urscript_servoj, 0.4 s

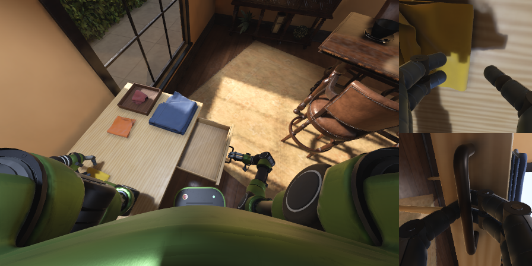R joints 36 -6 76 34 -82 -115, 394 -214 724, 33 91 -25, 9 24 97, 0, tips 0 -4 142, 12 2 143, -12 2 143. L joints 72 9 102 40 -109 101, 269 607 877, -5 1 -100, 93 -37 -5, 42, tips 0 30 146, 12 -29 147, -12 -29 147. Torso joints 638. Base. Head 0 62. Camera 97 1 1625, 47 0 -88, 0 -100 0
servoj([0.6336, -0.1111, 1.3272, 0.5948, -1.4384, -2.0020]) # right
rq_move(255) # right
set_thumb([0.000, -0.004, 0.142]) # right
set_index([0.012, 0.002, 0.143]) # right
set_middle([-0.012, 0.002, 0.143]) # right
servoj([1.2583, 0.1591, 1.7818, 0.6934, -1.9031, 1.7573]) # left
rq_move(169) # left
set_thumb([0.000, 0.030, 0.146]) # left
set_index([0.012, -0.029, 0.147]) # left
set_middle([-0.012, -0.029, 0.147]) # left
set_torso([0.638])
set_base([0.000, 0.000, 0.0000])
set_head([-0.0017, 1.0821])

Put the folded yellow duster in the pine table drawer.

servoj([0.6387, -0.1127, 1.3339, 0.5929, -1.4446, -2.0038]) # right
set_thumb([0.000, 0.011, 0.134]) # right
set_index([0.012, -0.007, 0.138]) # right
set_middle([-0.012, -0.008, 0.138]) # right
servoj([1.2927, 0.1435, 1.7401, 0.6712, -1.8590, 1.7058]) # left
rq_move(170) # left
set_index([0.012, -0.029, 0.146]) # left
set_middle([-0.012, -0.029, 0.146]) # left
set_base([0.000, 0.000, -0.0003])
